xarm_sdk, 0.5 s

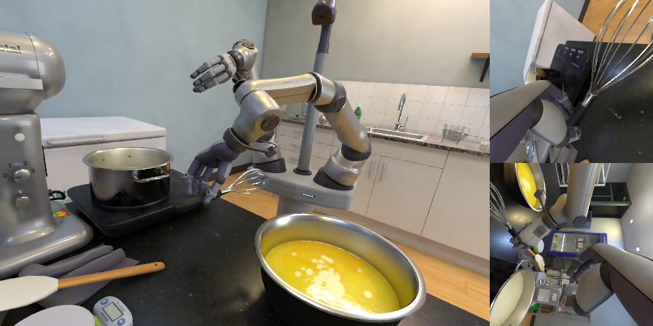R 520 -198 1164, 66 -50 -56, 68 71 16, 39, tips 16 24 137, 25 79 138, 6 79 138, -14 80 134. L 654 -67 907, 48 -3 -87, 34 93 15, 21, tips 17 -33 137, 24 -70 138, 5 -72 138, -13 -66 134. Camera 1104 274 1171, -85 -44 -29, -48 87 9
right.set_servo_cartesian([520.3, -198.4, 1163.9, 164.0, 54.3, 123.1])
right.set_gripper_position(313)
right.move_thumb(16.2, 23.8, 136.8)
right.move_index(25.0, 79.3, 138.2)
right.move_middle(5.5, 79.2, 138.1)
right.move_ring(-14.4, 80.2, 134.1)
left.set_servo_cartesian([654.0, -66.8, 907.3, 170.0, 27.3, 155.3])
left.set_gripper_position(171)
left.move_thumb(16.9, -33.2, 136.7)
left.move_index(24.1, -69.9, 137.9)
left.move_middle(5.5, -72.0, 138.1)
left.move_ring(-13.2, -66.4, 133.5)

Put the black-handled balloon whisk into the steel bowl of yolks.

right.set_gripper_position(312)
right.move_thumb(16.9, 23.8, 136.8)
right.move_index(24.9, 79.4, 138.2)
right.move_ring(-14.3, 80.3, 134.1)
left.set_servo_cartesian([673.8, -32.4, 953.8, 167.1, 33.6, 153.3])
left.set_gripper_position(54)
left.move_thumb(17.1, -46.7, 133.2)
left.move_index(23.2, -61.7, 135.6)
left.move_middle(5.5, -65.7, 135.9)
left.move_ring(-13.2, -66.3, 133.6)
